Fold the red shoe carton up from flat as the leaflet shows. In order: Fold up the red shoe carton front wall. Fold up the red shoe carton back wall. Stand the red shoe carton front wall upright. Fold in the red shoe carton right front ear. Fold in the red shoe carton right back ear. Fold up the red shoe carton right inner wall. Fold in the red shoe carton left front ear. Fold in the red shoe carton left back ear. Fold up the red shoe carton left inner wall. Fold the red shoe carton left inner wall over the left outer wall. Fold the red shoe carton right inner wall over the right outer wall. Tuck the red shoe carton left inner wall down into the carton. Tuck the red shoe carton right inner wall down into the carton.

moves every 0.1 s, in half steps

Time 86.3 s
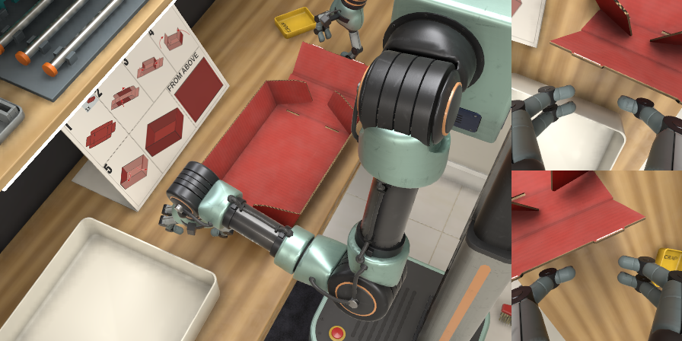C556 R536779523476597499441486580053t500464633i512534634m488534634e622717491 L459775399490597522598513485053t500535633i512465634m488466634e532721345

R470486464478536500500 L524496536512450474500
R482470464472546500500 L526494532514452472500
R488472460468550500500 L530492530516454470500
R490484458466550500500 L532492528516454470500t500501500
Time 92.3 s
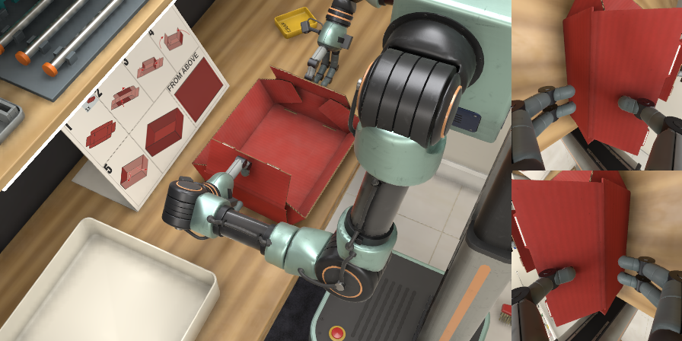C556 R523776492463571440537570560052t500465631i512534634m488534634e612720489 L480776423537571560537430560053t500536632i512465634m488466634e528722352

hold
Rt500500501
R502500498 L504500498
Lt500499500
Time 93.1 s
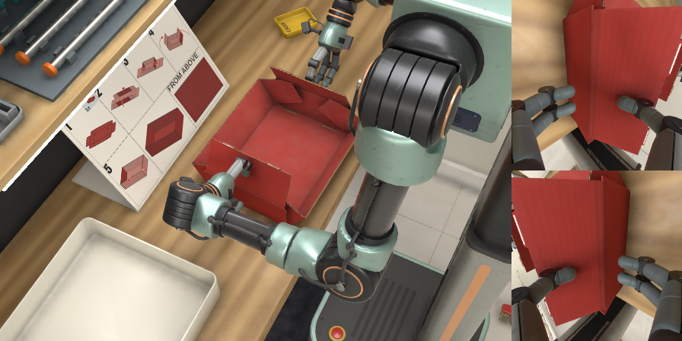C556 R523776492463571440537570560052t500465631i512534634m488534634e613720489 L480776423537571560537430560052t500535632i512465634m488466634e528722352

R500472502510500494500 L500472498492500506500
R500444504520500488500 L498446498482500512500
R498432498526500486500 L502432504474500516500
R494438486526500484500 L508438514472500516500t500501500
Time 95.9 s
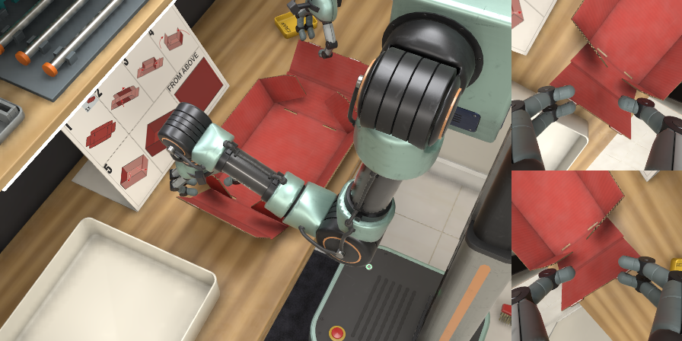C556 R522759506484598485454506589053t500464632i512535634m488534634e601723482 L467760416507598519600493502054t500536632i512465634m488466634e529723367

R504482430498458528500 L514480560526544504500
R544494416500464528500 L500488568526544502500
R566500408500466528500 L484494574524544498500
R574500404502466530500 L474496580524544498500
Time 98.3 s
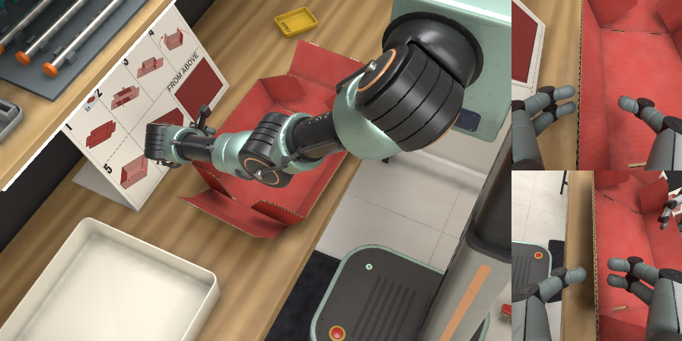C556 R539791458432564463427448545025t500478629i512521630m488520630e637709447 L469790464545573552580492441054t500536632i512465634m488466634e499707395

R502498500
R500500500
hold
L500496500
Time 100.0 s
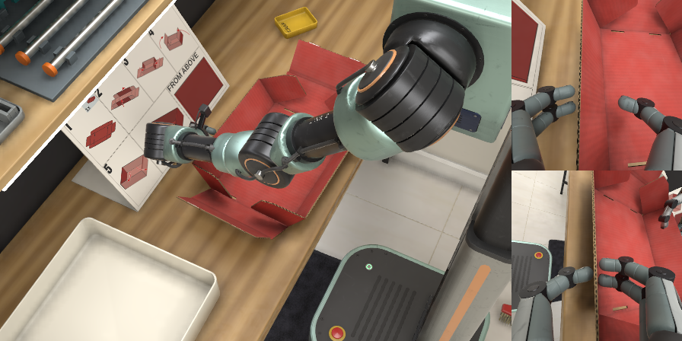C556 R539791458432564463427448545004t500488629i512510630m488508631e637709447 L469790464545573552580492441054t500536632i512465634m488466634e499707395

Rt500504500i500495500m500496500
Rt500504500m500500499
Rt500499500i500495501
Rt500504497i500497498m500494497
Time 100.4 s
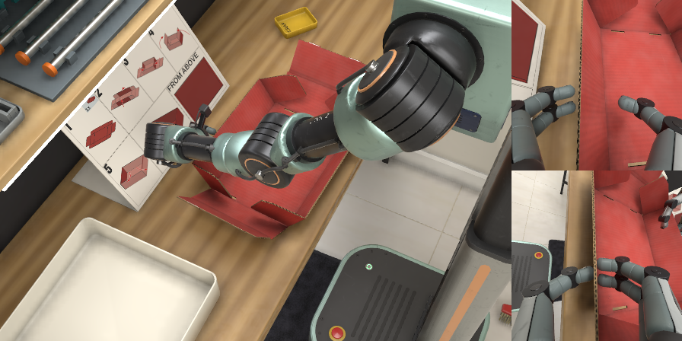C556 R539791458432564463427448545001t500489630i512507631m488507631e637709447 L469790464545573552580492441054t500536632i512465634m488466634e499707395

Rt500510493i500493495m500489495
Rt500515489i500491492m500487492
Rt500514490m500489493
Rt500514490i500490494m500487493
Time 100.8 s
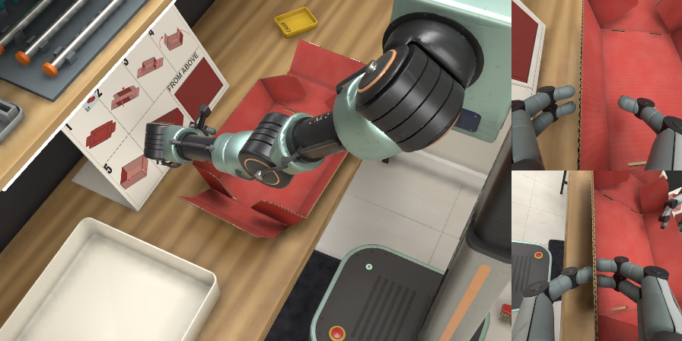C556 R539791458432564464427448545000t500491629i512506629m488505630e637709447 L469790464545573552580492441054t500536632i512465634m488466634e499707395

L504494498
L508490494
R498496500494500494500 L514484492
R494494504488500480500 L518482490
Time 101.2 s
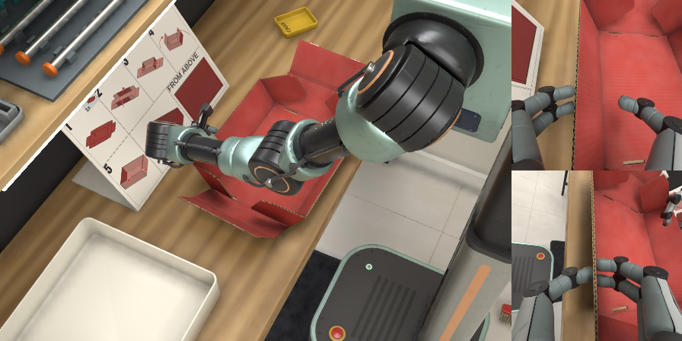C556 R539791458435565462425452547000t500491629i512506630m488505630e636710448 L471787463545573552581492441054t500536632i512465634m488466634e503710393

R488492508482500470500 L520482488
R486492510480500468500 L520484488
R484492510480498468500 L522486488
R484496508480498468500 L522488488
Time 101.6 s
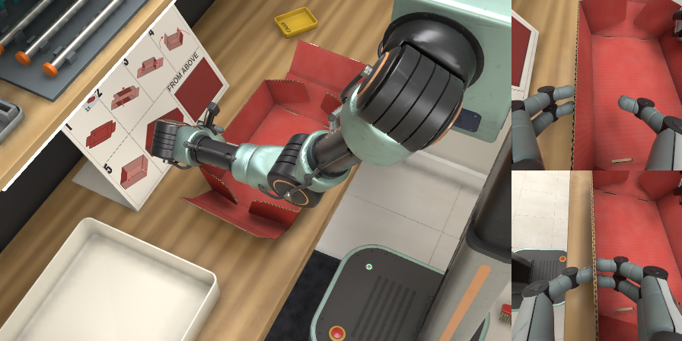C556 R536789460451572452417478551000t500491629i512506630m488505630e630714452 L474784460545573552581492441054t500536632i512465634m488466634e510714390

R486498508480500468500 L524490486i500501499
R486500508480500468500 L522490486
R488502508482500470500 L522494486
R490504508484500474500 L520496488i500502500
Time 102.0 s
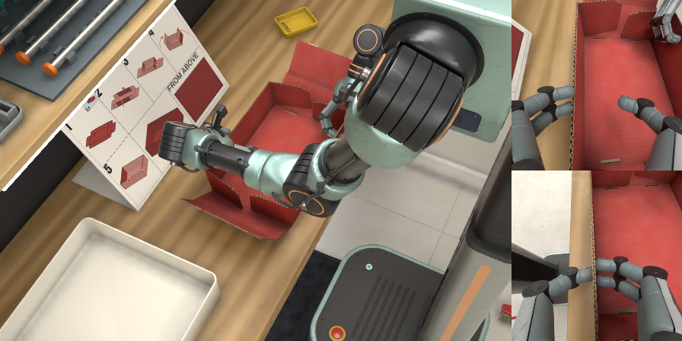C556 R534789462467574442415503552000t500491629i512505630m488505630e620720459 L479783457545573552581492441054t500535632i512465633m488464634e516717387

R494506504488500480500 L516498490m500501500
R494508504492500486500 L512498494
R496508502494500492500 Lm500502500
hold
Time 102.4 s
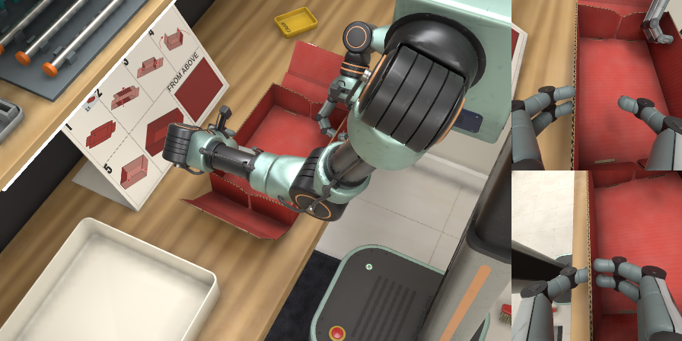C556 R533790462474574438415514552000t500489629i512504629m488505630e614721462 L480783456545573552581492441054t500535632i512466634m488464634e519718386

Ri500493495m500488493 L494502504m500503500
L480504512
L466508520m500503500
L456516526m500501500
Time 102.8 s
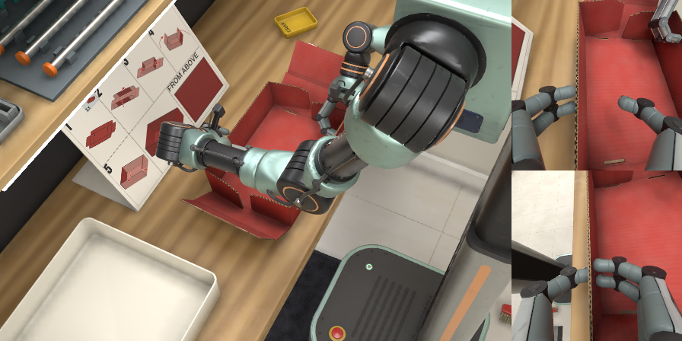C556 R533790462473574438415513552000t500489629i512504629m488506630e614721462 L476784459545572552580492441052t500535632i512467634m488467634e514716388

L462516524i500499500m500499500
hold
hold
R502506498
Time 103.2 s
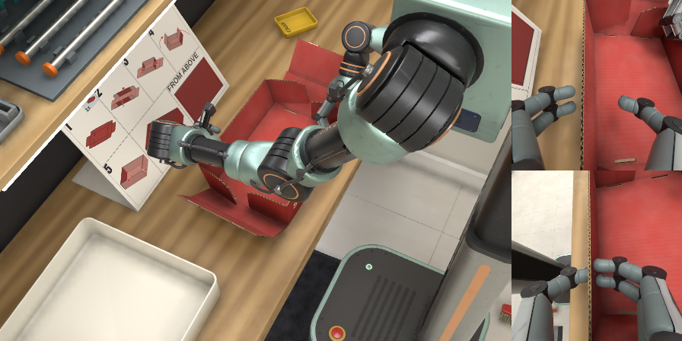C556 R533790462473574438416513552000t500489629i512504629m488506630e614721462 L472786462545573552580492441053t500536632i512466634m488466634e507712391

hold
hold
hold
L498500502
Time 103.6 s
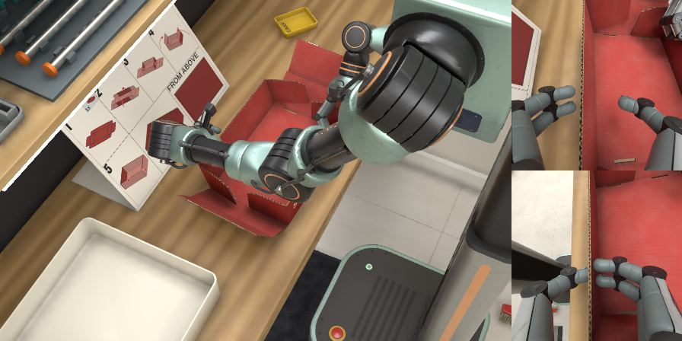C556 R533790462474574438416514552000t500489629i512504629m488506630e614721462 L472786462545573552580492441053t500536632i512466634m488466634e507712391

L500500502
hold
hold
hold
L500464494t500504507i500492511m500492511
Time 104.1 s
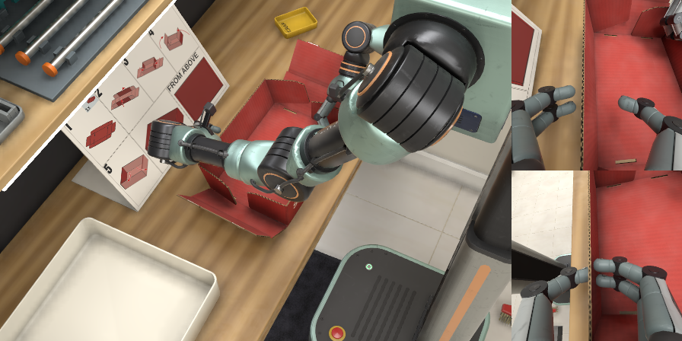C556 R533790462473574438416513552000t500489629i512504629m488506630e614721462 L472786462545573552580492441053t500536632i512466634m488466634e506712392

L498430482500500502500t500508512
L496424460494498508500
L494432440488496514500i500498503m500498503
L490436420484492518500
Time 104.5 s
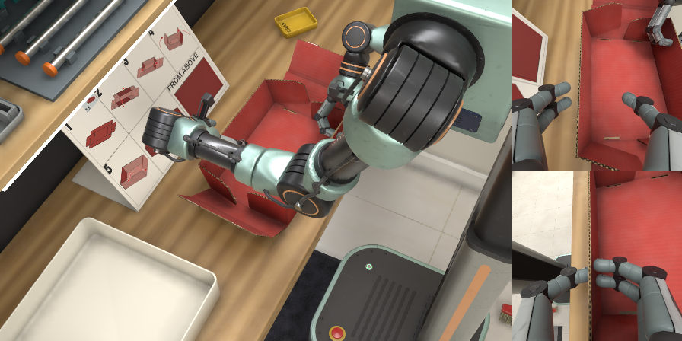C556 R533790462473574438416513552000t500489629i512504629m488506630e614721462 L471772454540577550582495443070t500544644i512457644m488457645e515718385

Ri500494496 L488440408482492522500
L484450400480488522500t500500499
L478462394478482522500
L474472386476478520500
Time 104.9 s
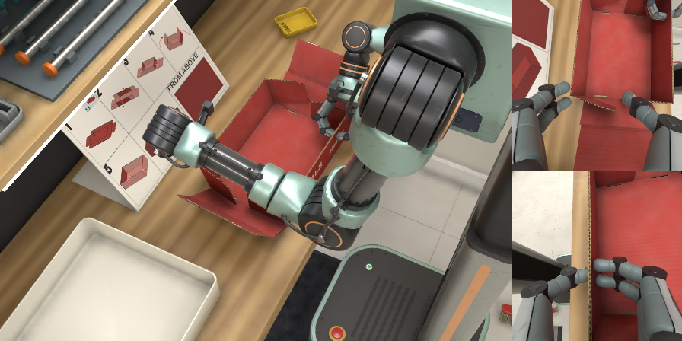C556 R533790462473574438416513552000t500489629i512504629m488506630e614721462 L466762433521589541588501452070t500544644i512457645m488457645e523722371

L474480386476476520500
L468488392480474520500
L464500396482474518500
L462514408484476516500
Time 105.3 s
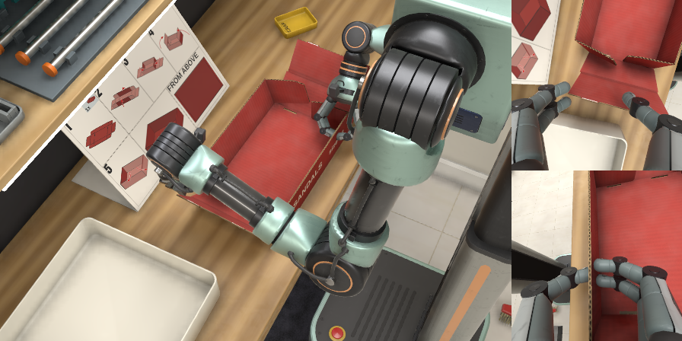C556 R533790462473574438416513552000t500490629i512504629m488506630e614722462 L459760410502596529594508468070t500544644i512457645m488457645e524721352

L466530424488480516500
L482552456492484512500
L498570488494490508500
L504554504496494506500
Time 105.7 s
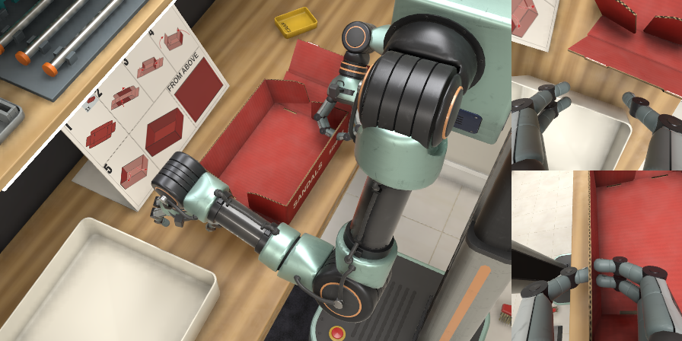C556 R533790462474574438416513552000t500490629i512504629m488506630e614722462 L454770399490597522597514479070t500544644i512457645m488457645e527720344

L504522504
hold
L500498500
hold
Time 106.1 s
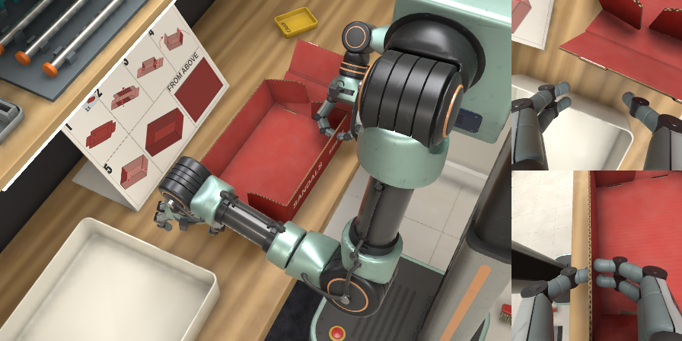C556 R533790462474574438416513552000t500490629i512504629m488506630e614721462 L455773399489597521597516480070t500544644i512457645m488457645e529721346

hold
L506494516504478490500
L514492532510458478500
L522492536514450472500
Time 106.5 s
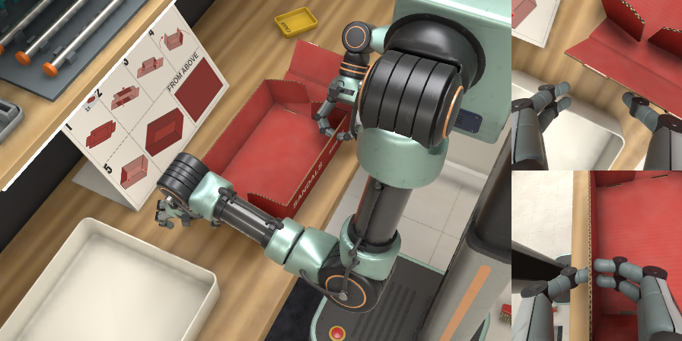C556 R533790462474574438416513552000t500490629i512504629m488506630e614721462 L456772402493597523599509495070t500544644i512457645m488457645e528721348

L526494530516450470500
L530496526516452470500
L530498524516452470500
L532500524514452468500
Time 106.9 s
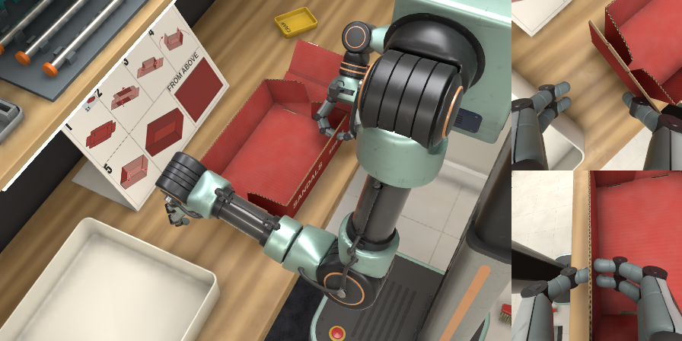C556 R533790462474574438416513552000t500490629i512504629m488506630e614721462 L462772409504594533594486530070t500544644i512457645m488457645e528721349

L534500524512452466500
Rt500516489i500494497m500487493 L536500526508452466500
L538502526504454464500
L540502528502456462500
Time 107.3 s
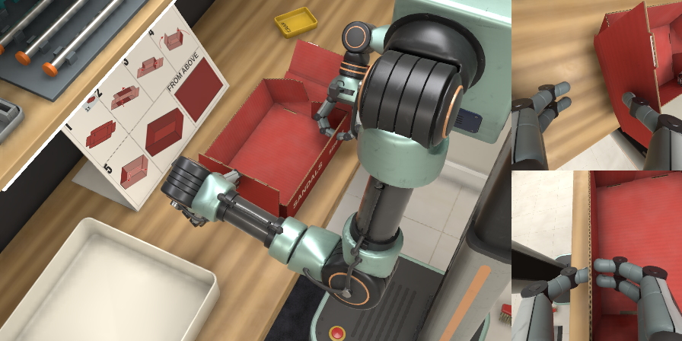C556 R533790462474574438416513552000t500490629i512504629m488506630e614721462 L470772414514590542572462558070t500544644i512457645m488457645e530722349

L540500532500458462500
L536496534500472468500
L530494538502486474500
L528496540500496484500t500501500
